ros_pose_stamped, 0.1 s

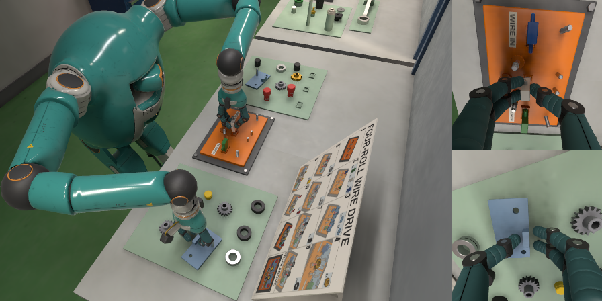R 511 -385 26, 1 0 -100, -97 23 -1, 17, tips 0 -18 145, 12 17 147, -12 17 147. L 453 5 61, 0 1 -100, 100 1 0, 6, tips 0 11 145, 12 -11 146, -12 -12 147. Base. Camera 768 -661 786, -31 57 -76, 91 41 -6
right_pose: {position: {x: 0.5111, y: -0.3848, z: 0.0257}, orientation: {x: -0.622, y: 0.783, z: -0.001, w: 0.006}}
right_gripper: {position: 0.0174}
right_thumb: {thumb_x: 0.0000, thumb_y: -0.0177, thumb_z: 0.1451}
right_index: {index_x: 0.0115, index_y: 0.0169, index_z: 0.1465}
right_middle: {middle_x: -0.0115, middle_y: 0.0169, middle_z: 0.1465}
left_pose: {position: {x: 0.4534, y: 0.0047, z: 0.0609}, orientation: {x: -0.702, y: -0.712, z: -0.003, w: 0.004}}
left_gripper: {position: 0.0056}
left_thumb: {thumb_x: 0.0000, thumb_y: 0.0112, thumb_z: 0.1453}
left_index: {index_x: 0.0115, index_y: -0.0114, index_z: 0.1462}
left_middle: {middle_x: -0.0115, middle_y: -0.0115, middle_z: 0.1467}
base: {forward: 0.0000, left: 0.0000, turn_left: 0.000}

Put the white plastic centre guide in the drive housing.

right_pose: {position: {x: 0.5109, y: -0.3852, z: 0.0258}, orientation: {x: -0.622, y: 0.783, z: -0.001, w: 0.006}}
right_gripper: {position: 0.0180}
right_thumb: {thumb_x: 0.0000, thumb_y: -0.0180, thumb_z: 0.1452}
right_index: {index_x: 0.0115, index_y: 0.0172, index_z: 0.1467}
right_middle: {middle_x: -0.0115, middle_y: 0.0172, middle_z: 0.1467}
left_pose: {position: {x: 0.4539, y: 0.0046, z: 0.0606}, orientation: {x: -0.707, y: -0.707, z: 0.000, w: 0.003}}
left_gripper: {position: 0.0000}
left_thumb: {thumb_x: 0.0000, thumb_y: -0.0001, thumb_z: 0.1404}
left_index: {index_x: 0.0115, index_y: -0.0031, index_z: 0.1429}
left_middle: {middle_x: -0.0115, middle_y: -0.0022, middle_z: 0.1433}
base: {forward: 0.0000, left: -0.0002, turn_left: 0.000}
